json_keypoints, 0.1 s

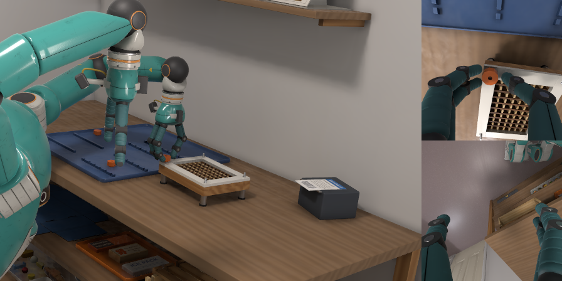R 292 -329 270, 0 0 -100, 0 100 0, 126, tips 0 -75 146, 12 74 147, -12 74 147. L 482 244 83, 0 0 -100, 85 53 0, 29, tips 0 24 146, 12 -23 147, -12 -23 147. Base. Camera 177 -1576 637, 22 94 -26, 97 -20 11
{"right": {"points": [291.9, -328.7, 389.8, 292.0, -401.7, 269.8, 291.9, -255.6, 269.8], "thumb": [0.0, -74.9, 145.6], "index": [11.5, 73.6, 146.7], "middle": [-11.5, 73.6, 146.7]}, "left": {"points": [482.1, 244.2, 203.0, 502.8, 257.2, 83.0, 461.1, 231.2, 83.1], "thumb": [0.0, 23.7, 145.7], "index": [11.5, -22.5, 146.7], "middle": [-11.5, -22.6, 146.6]}, "base": [0.0, 0.0, 0.000]}

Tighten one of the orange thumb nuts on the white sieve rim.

{"right": {"points": [291.8, -328.7, 389.6, 291.9, -401.8, 269.6, 291.9, -255.7, 269.6]}, "left": {"points": [481.2, 244.5, 203.0, 493.4, 265.6, 83.0, 468.5, 223.4, 83.1], "thumb": [0.0, 23.6, 145.8], "index": [11.5, -22.6, 146.7], "middle": [-11.5, -22.7, 146.5]}, "base": [-0.2, 0.0, 0.000]}
